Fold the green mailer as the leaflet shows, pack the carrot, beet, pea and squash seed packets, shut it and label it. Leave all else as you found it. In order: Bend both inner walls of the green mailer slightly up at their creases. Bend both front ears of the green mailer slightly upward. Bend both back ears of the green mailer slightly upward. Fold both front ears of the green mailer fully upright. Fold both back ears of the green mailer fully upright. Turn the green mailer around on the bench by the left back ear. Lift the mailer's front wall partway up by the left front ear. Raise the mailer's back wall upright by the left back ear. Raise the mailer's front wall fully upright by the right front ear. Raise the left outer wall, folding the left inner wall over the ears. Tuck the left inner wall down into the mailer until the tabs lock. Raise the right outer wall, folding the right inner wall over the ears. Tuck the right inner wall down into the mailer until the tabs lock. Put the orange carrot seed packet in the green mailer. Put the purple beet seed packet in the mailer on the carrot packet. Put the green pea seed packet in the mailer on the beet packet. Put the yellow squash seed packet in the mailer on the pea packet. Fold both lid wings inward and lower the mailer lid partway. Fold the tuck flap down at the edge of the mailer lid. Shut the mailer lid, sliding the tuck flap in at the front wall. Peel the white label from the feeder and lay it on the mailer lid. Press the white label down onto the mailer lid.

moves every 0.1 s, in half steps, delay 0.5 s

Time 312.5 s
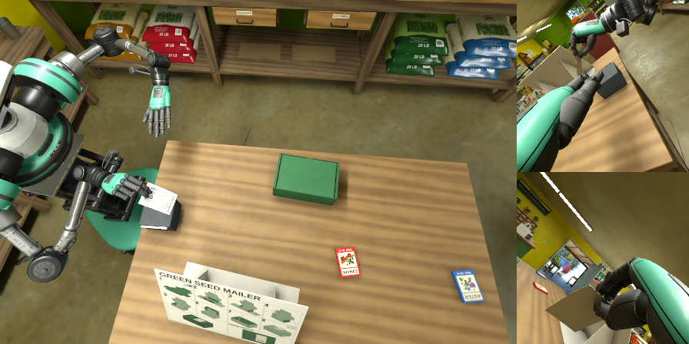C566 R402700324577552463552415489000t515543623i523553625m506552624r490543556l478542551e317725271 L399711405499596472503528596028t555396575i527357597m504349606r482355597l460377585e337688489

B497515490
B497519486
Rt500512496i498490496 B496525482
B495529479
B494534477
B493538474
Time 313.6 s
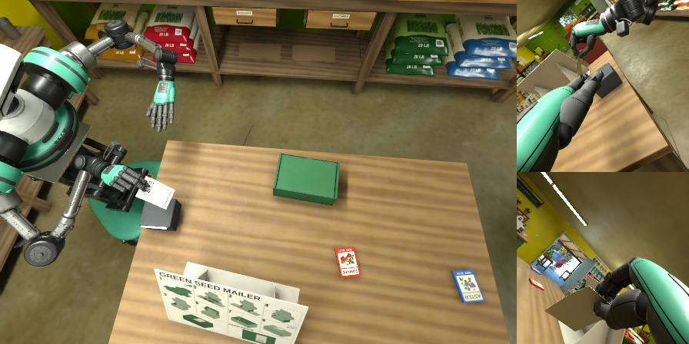C566 R398700332573552456551415484000t515542623i524552625m506552624r490543556l478542551e308725288 L402711413496596472512528595028t555396575i527357597m504349606r482355597l460377585e349688503

B491556460
B491557460
B491558459
B490559459
B490559459
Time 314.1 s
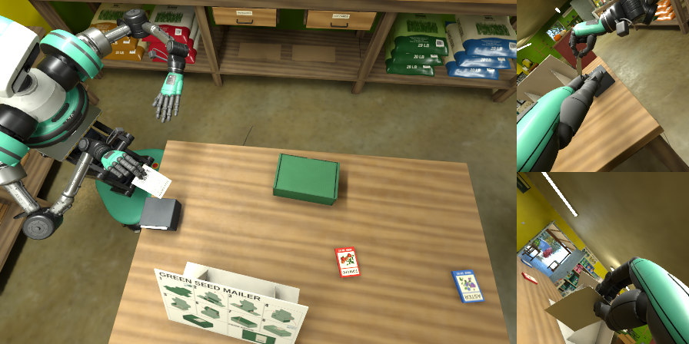C566 R394700343568552448549415478000t515542623i524552624m506552624r490543556l478542551e300725306 L408711422493596473523528593028t555396575i527357597m504349606r482355597l460377585e363688516

B491558459
B491557460
B491556461
B491553462
B492551464
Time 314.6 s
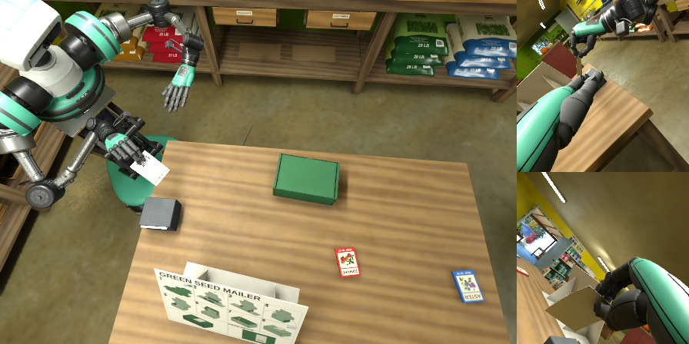C566 R390700357559552438545415471000t515542623i524552624m506552624r490543556l478542551e293725334 L416711434489596474537528589028t555396575i527357597m504349606r482355597l460377585e386688533

B492548466
B492545468
B493541471
B494537474
B494533477
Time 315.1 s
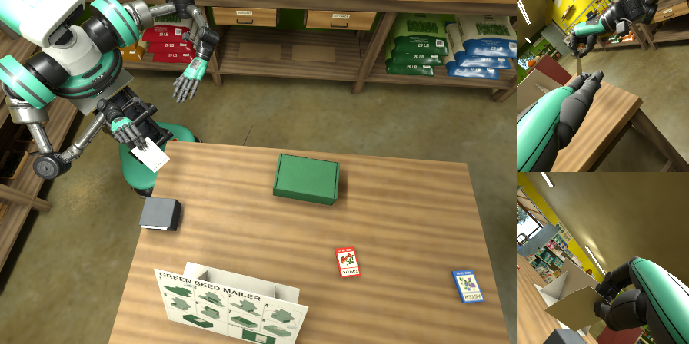C566 R389700372549552430540415465000t515542623i524552624m506552624r490543556l478542551e289725368 L427711444485596476550528582028t555396575i527357597m504349606r482355597l460377585e415688547

B495528480
B496523484
B497518487
B497513491
B498508494
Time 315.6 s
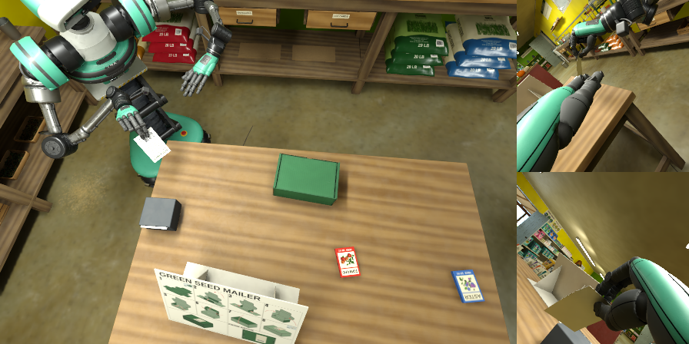C566 R390700382541552425536415461000t515542623i524552624m506552624r490543556l478542551e290725389 L435711450483596478559528576028t555396575i527357597m504349606r482355597l460377585e434688554

hold
B501503498
B503506497
B504512494
B506516492
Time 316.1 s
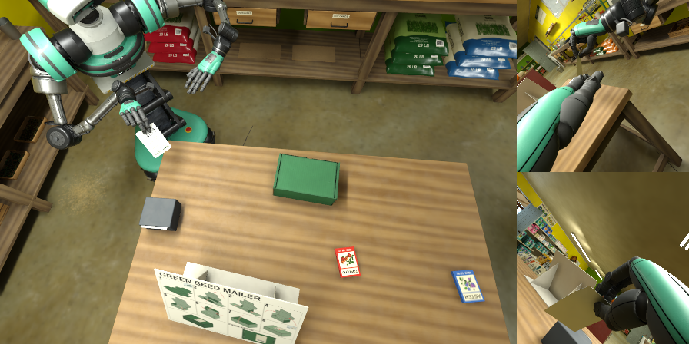C566 R391700386538552423534415459000t515542623i524552624m506552624r490543556l478542551e291725397 L438711452482596478562528573028t555396575i527357597m504349606r482355597l460377585e441688556

B507521490
B509525488
B511529485
B513533483
B514537481
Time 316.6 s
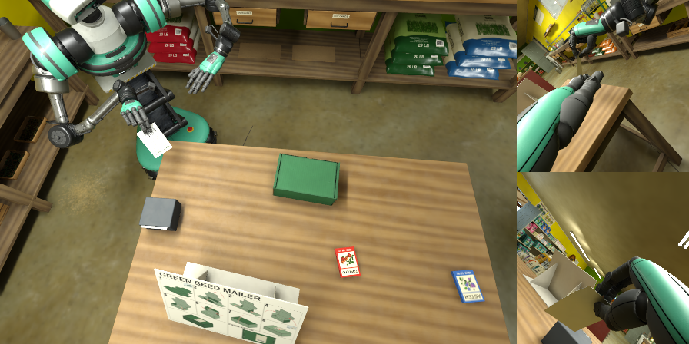C566 R392700386537552423533415459000t515542623i524552624m506552624r490543556l478542551e292725399 L441711451482596479563528573028t555396575i527357597m504349606r482355597l460377585e445688556

B515540480
B516544478
B518547476
Rt501513495i498491496 B519551474
B521554472
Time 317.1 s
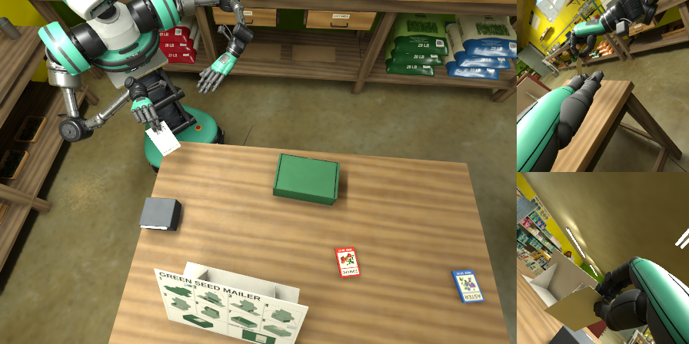C566 R401700388533552421531415457000t515542623i524552624m506552624r490543556l478542551e301725405 L453711450481596480567528569028t555396575i527357597m504349606r482355597l460377585e462688555

B522557471
B523559470
B524562468
B525564467
B526566466
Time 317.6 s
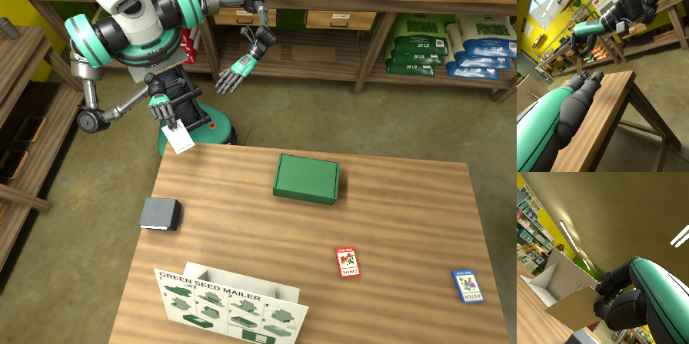C566 R416700391526552419527415455000t515542623i524552624m506552624r490543556l478542551e318725415 L473711448479596482572528563028t555396575i527357597m504349606r482355597l460377585e490688551

B526567466
B527569465
B527570464
B528571463
B528571463
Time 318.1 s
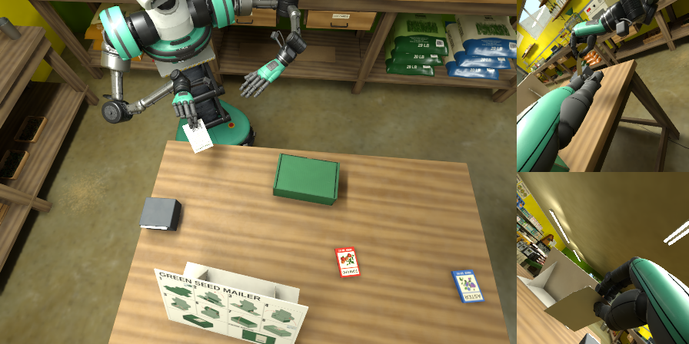C566 R437700391516552416522415452000t515542623i524552624m506552624r490543556l478542551e341725427 L500711441477596484579528554028t555396575i527357597m504349606r482355597l460377585e527688542

B529572463
B529572463
B528572463
B528571464
B528571464
